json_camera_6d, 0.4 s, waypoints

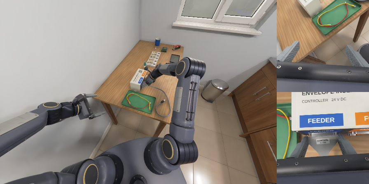R 57 -80 866, -50 41 76, 31 -74 60, 68. L -236 72 552, 47 -4 88, 50 83 -23, 110. Camera 692, 0 -63 -78
{"right": {"position": [0.057, -0.080, 0.866], "rotation": [-0.808, -0.535, -0.246, 0.307, -0.740, 0.598], "gripper": 0.068}, "left": {"position": [-0.236, 0.072, 0.552], "rotation": [0.726, -0.550, -0.413, 0.503, 0.834, -0.227], "gripper": 0.110}}

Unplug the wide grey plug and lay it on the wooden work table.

{"right": {"position": [0.066, -0.076, 0.863], "rotation": [-0.782, -0.596, -0.182, 0.407, -0.710, 0.574], "gripper": 0.059}, "left": {"position": [-0.236, 0.073, 0.552], "rotation": [0.727, -0.549, -0.413, 0.502, 0.835, -0.226], "gripper": 0.110}}
